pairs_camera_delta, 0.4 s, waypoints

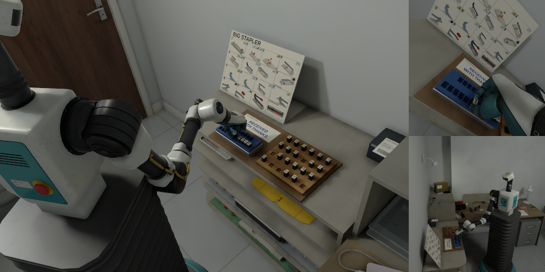R 122 -11 1331, 15 73 67, 75 -53 41, 4, tips 16 33 125, 15 60 126, 7 44 70, -10 41 62, -22 39 56. Base. Camera 965, -15 -73 -67

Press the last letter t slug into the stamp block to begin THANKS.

position x=+0 y=+0 z=+3 rotation rx=+0.0 ry=-0.1 rz=+0.0 grip=-3 thumb thumb_x=-1 thumb_y=+8 thumb_z=-2 index index_x=+1 index_y=-8 index_z=-2 middle middle_x=+0 middle_y=+0 middle_z=-2 ring ring_x=+0 ring_y=+0 ring_z=+0 little little_x=+0 little_y=+0 little_z=+0 | base forward=+0 left=+0 turn_left=+0.0
